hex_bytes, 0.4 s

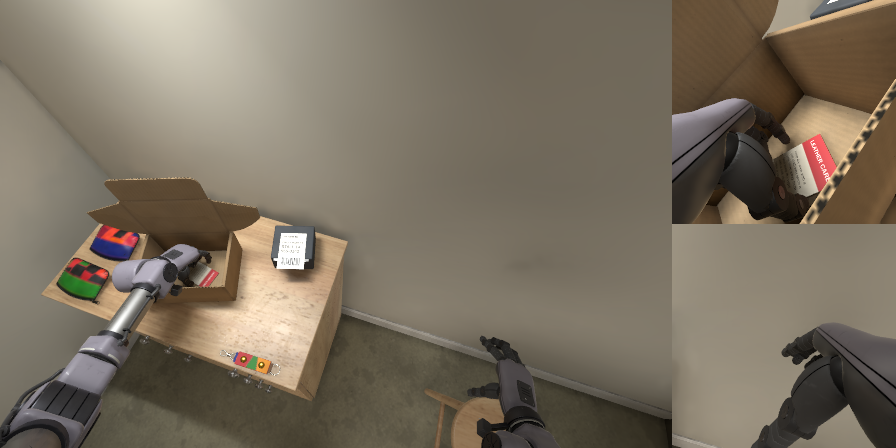R 324 790 107, -18 91 37, 41 -28 87, 96, tips 15 -12 123, 26 105 124, 5 106 125, -16 106 122, -40 102 103. L -407 892 383, 1 100 2, -36 2 -93, 42, tips 15 -7 124, 24 -85 125, 5 -44 74, -11 -40 66, -27 -37 60. Base. Camera 1765, 0 85 52, 100 0 0

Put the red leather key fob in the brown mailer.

8008008008008008000008008008008008008008008008008008008008008008008047FE4EE8008008008EF800800800800800800800800800800800800800800800800800800
